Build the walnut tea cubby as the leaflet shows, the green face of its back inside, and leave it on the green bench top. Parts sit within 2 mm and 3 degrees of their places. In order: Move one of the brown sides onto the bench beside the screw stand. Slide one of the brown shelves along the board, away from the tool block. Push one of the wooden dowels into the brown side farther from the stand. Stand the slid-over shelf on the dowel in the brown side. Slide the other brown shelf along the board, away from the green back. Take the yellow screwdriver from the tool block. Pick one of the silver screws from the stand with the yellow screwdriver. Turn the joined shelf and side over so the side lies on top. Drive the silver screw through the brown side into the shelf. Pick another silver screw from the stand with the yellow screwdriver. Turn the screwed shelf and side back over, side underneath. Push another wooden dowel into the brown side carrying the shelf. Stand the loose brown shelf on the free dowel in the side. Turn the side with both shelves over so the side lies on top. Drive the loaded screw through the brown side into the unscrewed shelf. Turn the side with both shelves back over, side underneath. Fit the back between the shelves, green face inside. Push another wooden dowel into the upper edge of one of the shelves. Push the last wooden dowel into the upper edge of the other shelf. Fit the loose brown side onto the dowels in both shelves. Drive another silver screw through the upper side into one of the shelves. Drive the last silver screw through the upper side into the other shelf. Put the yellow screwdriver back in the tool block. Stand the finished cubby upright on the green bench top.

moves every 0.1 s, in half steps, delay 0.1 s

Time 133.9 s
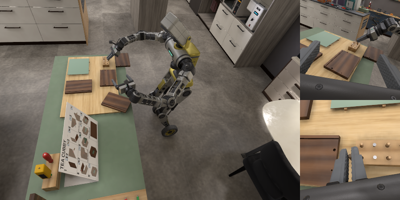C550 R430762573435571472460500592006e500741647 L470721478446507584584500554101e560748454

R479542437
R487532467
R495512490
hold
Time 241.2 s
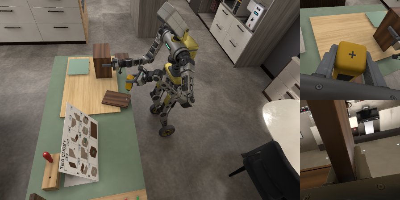C550 R426749542402500480520501402016e527769604 L482705467418549528532500595042e578724439

L450452582499506499500
L449450583499506499500
L449452583499506499500
L449452583499506499500
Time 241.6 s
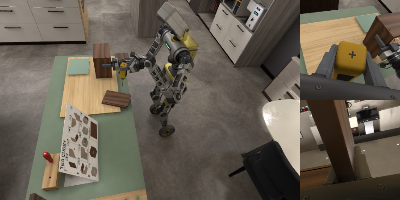C550 R426749542402500480520501402016e527769604 L470695485420551531536500593042e555718445

L450454582499506499500
L450454582500506497500
L450454582500506497500
L448454580499506499500
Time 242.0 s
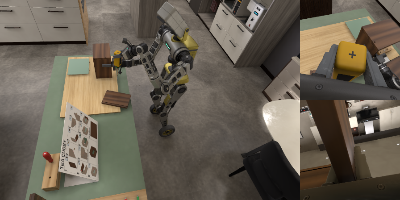C550 R426749542402500480520501402016e527769604 L460687500422553533540500592042e541711453

L448454580499506499500
L450454582499504499500
L450452582499504499500
L448452580500506500500
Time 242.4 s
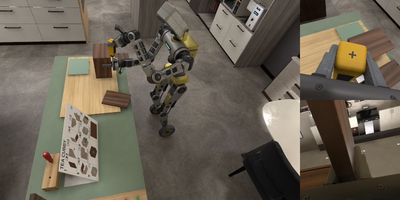C550 R426749542402500480520501402016e527769604 L449677518425556536543501590042e528699467

L448454580501506499500
L448456580500506497500
L450466579499506499500
L454482571499504499500
